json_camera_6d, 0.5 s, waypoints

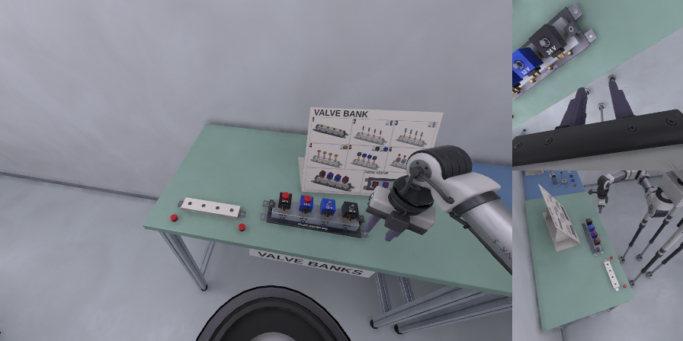R 302 149 507, 0 69 72, 86 37 -35, 36. Base. Camera 614, 0 -69 -72
{"arm": {"position": [0.302, 0.149, 0.507], "rotation": [0.512, -0.619, 0.595, 0.859, 0.370, -0.354], "gripper": 0.036}, "base": [0.000, 0.000, 0.000]}

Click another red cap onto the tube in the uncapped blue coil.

{"arm": {"position": [0.110, 0.111, 0.559], "rotation": [0.512, -0.619, 0.596, 0.859, 0.370, -0.353], "gripper": 0.044}, "base": [0.000, 0.000, 0.000]}
